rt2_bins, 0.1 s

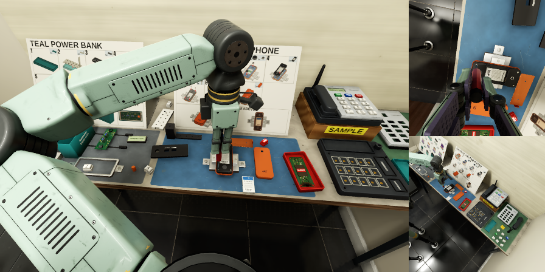R 581 -11 943, 0 0 -100, 99 16 0, 13. Base. Head 4 45. Camera 237 5 1320, 70 5 -71, 6 -100 0

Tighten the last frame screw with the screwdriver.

0 128 128 128 128 128 83 255 128 128 128 128 128
